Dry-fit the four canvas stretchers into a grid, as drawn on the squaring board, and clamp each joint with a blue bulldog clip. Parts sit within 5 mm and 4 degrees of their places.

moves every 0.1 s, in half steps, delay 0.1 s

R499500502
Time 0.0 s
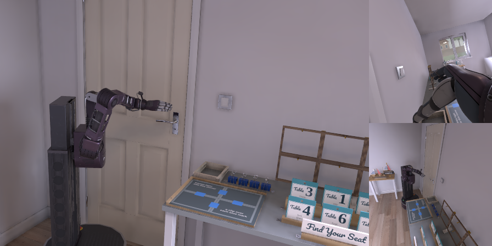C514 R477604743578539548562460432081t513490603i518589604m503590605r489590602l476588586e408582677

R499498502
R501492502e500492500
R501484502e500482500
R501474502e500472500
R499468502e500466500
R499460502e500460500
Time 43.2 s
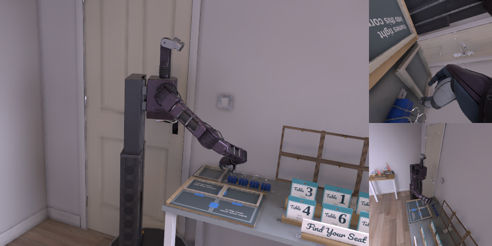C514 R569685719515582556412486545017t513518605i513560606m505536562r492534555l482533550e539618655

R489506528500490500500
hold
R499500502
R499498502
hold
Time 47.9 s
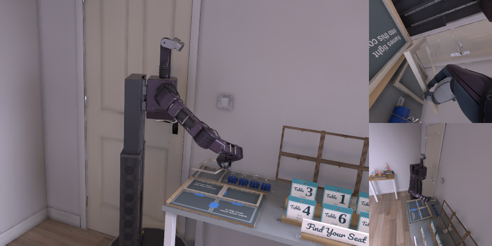C514 R565678706526582550423486563001t512530605i514548606m506537553r491536547l482535543e528612635

R478492423500542500500
R480492423502542499500
R478494423500542500500
R477496426500540500500
R472498423500540500500
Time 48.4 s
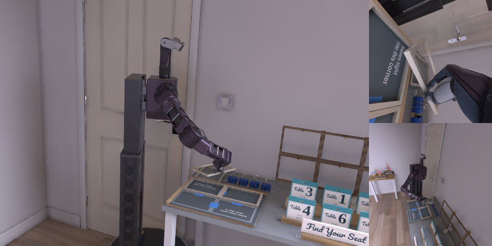C514 R560676686543582538450486586001t512530605i514548606m506537553r491536547l482535543e511606619

R468500418500538500500
R461502414500532500500
R457506415500526500500
R452508418500528500500
R449512423500532500500
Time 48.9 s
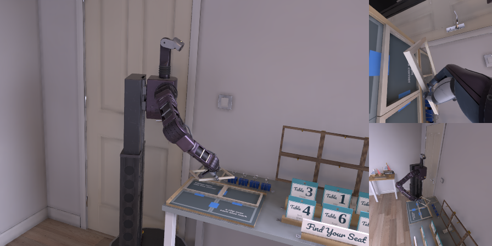C514 R551677665551582525476486596000t512530605i514548606m506537553r491536547l482535543e494598610

R444514427500536500500
R440516428500538500500
R440518430500538500500
R439520432500536500500
R441518434500536500500
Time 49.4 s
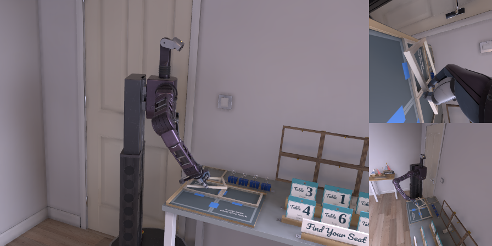C514 R536681646556582508506486599000t512530605i514548606m506537553r491536547l482535543e483589607

R440518430500538500500t503510497
R442518427498536499500
R443518433498532499500
R453514445500524500500
R466510460500516500500
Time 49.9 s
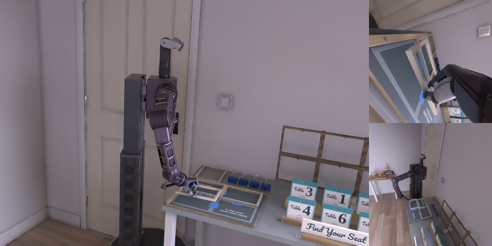C514 R522685629556582492533486593001t513530605i514548606m506537553r491536547l482535543e480586606

R484506480
R494502495
hold
hold
hold
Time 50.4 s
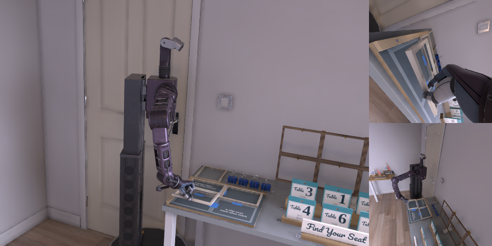C514 R520686626556582490536486592001t513530605i514548606m506537553r491536547l482535543e480587606

hold
hold
R502500501
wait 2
R501498504
hold
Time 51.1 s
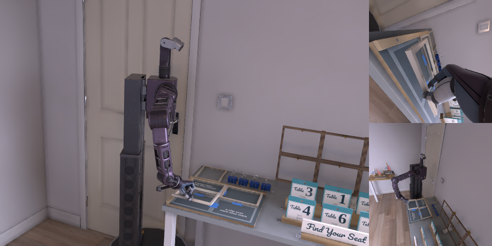C514 R520686626556582490536486592001t513530605i514548606m506537553r491536547l482535543e480587606

hold
hold
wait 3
R499516502
R499534504
R498546507e495550510
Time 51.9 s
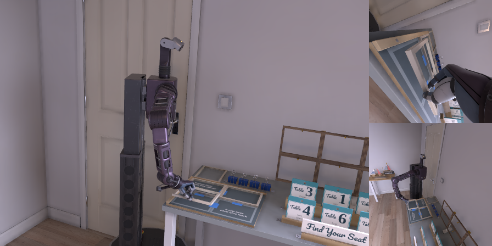C514 R520688626556582490536486592001t513530605i514548606m506537553r491536547l482535543e479590607

R498546507
R499534511
R496522514
R492508517
R492504517
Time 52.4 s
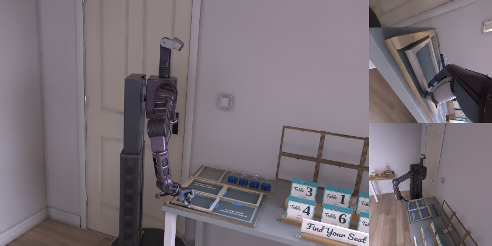C514 R519697628557582490536486592000t512530605i514548606m506537553r491536547l482535543e478597609

R496504514
Rt506510497
hold
R499502504
hold
Rt504505499i501495499
Rt499500500i500499500
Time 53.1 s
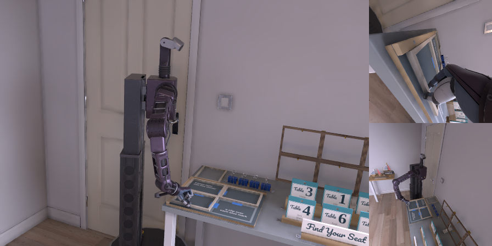C514 R518697630557582490536486592001t510529605i514548606m506537553r491536547l482535543e478597609

Rt500498500i500502500
Rt501496500i500504500
Rt502490500i499511499m500500502r500500501l500500501
Rt504487500i499512499m500498503r501497503l501497503
Rt505486500i499508500m500499505r500498505l500499503
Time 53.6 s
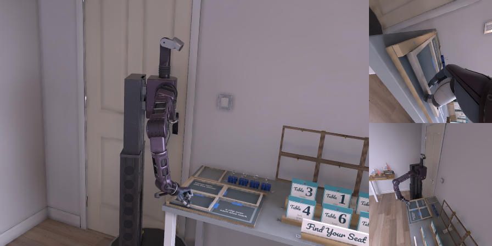C514 R518697630556582491536486592013t508522604i513559605m506536555r492534549l482534544e477597609

Rt507488500m500500505r500499503l500499505
Rt507490500m500500505r500500502
Rt508492501m500500504r500500502l501499503
Rm500500502l501499502
Rt508493502m500501501r500500502l501500501
R500492500t509493502r500500502l500500501
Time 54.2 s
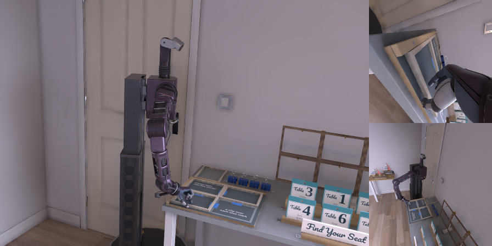C514 R518697630557582490535486592019t510517603i513561606m506536562r492533553l482533549e478597609

R500474500
R509452510502498499500t504499501
R527436530500494500500t496506500r500500501
R543440550500484500500
R558458563500472500500t496505499
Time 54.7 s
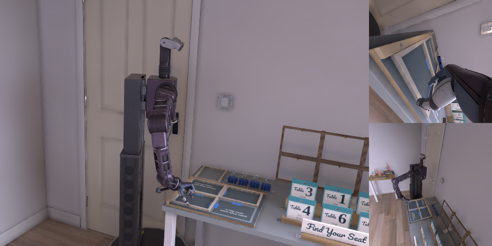C514 R521687633556582492533486593021t515515605i513561606m506537562r492533555l482533550e480587606

R563478567502464499500
R563486567502460499500
R563486567500458500500
R562486565500458500500
R562486565500460500500
